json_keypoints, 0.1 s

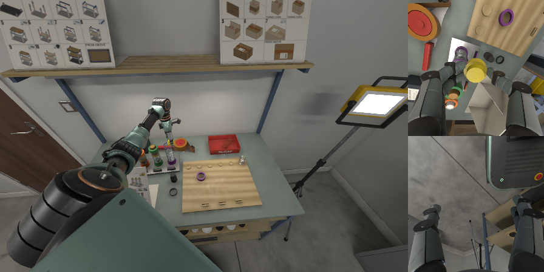R 74 -277 642, 14 -4 -99, 5 100 -4, 126, tips 0 -75 146, 12 74 147, -12 74 147. L 479 549 1107, -9 -14 -99, -52 -84 16, 35, tips 0 27 145, 12 -25 146, -12 -25 146. Base. Head 35 43. Camera 119 49 1699, 60 42 -69, 57 -82 0
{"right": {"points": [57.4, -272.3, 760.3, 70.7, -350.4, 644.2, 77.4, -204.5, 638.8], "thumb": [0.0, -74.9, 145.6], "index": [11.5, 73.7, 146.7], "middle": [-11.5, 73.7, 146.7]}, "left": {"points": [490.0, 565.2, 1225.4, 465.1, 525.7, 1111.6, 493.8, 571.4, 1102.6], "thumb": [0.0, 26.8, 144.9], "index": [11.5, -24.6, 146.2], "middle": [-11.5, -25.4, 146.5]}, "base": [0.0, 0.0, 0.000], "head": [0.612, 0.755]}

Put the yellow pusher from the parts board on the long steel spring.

{"right": {"points": [57.3, -272.5, 760.2, 70.7, -350.5, 644.1, 77.4, -204.6, 638.8], "index": [11.5, 73.6, 146.8]}, "left": {"points": [489.3, 596.3, 1219.5, 467.5, 562.5, 1104.7, 488.5, 596.0, 1097.8], "thumb": [0.0, 14.7, 141.4], "index": [11.5, -16.2, 143.9], "middle": [-11.5, -15.2, 143.7]}, "base": [-0.1, 0.0, 0.000], "head": [0.610, 0.755]}
